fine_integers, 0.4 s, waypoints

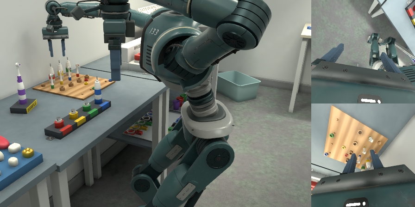R 535 -395 975, 0 0 -100, 98 19 0, 41. L 233 345 1138, 0 0 -100, 0 -100 0, 110. Base. Camera 199 1117 1381, -7 -91 -40, -100 8 1
53464,-39490,97511,20017,24199,-21,4143,23319,34516,113799,31415,2,10,11000,0,0,0

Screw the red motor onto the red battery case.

58389,-45375,95292,9814,29813,-62,4143,23336,34524,113793,31414,1,1,11000,-12,-5,0
